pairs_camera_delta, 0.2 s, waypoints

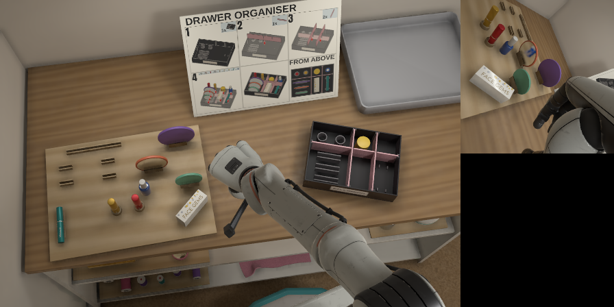R 25 80 1372, 24 29 93, -70 -61 37, 23, tips 21 35 176, 21 97 178, 9 62 106, -14 57 93, -31 56 84. Base. Camera 1391, -1 -41 -91

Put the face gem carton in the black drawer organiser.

position x=-36 y=+16 z=-5 rotation rx=-0.8 ry=-0.3 rz=+1.6 grip=+1 thumb thumb_x=+0 thumb_y=+0 thumb_z=+0 index index_x=+1 index_y=+1 index_z=+0 middle middle_x=+0 middle_y=+0 middle_z=+0 ring ring_x=+0 ring_y=+0 ring_z=+0 little little_x=+1 little_y=+1 little_z=+0 | base forward=+1 left=-1 turn_left=+0.0
